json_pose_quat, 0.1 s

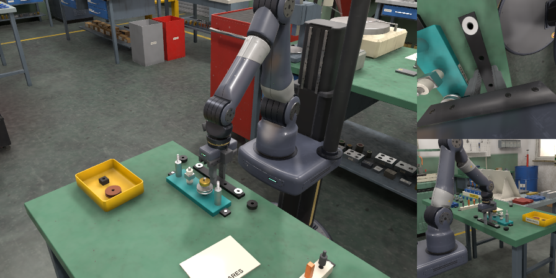R 396 42 834, 0 0 -100, -100 1 0, 26. Base. Camera 999 660 1475, -58 -64 -51, -74 67 1
{"arm": {"position": [0.396, 0.042, 0.834], "rotation": [0.001, -0.705, 0.709, -0.001], "gripper": 0.026}, "base": [0.000, 0.000, 0.000]}

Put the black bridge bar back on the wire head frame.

{"arm": {"position": [0.396, 0.042, 0.850], "gripper": 0.000}}
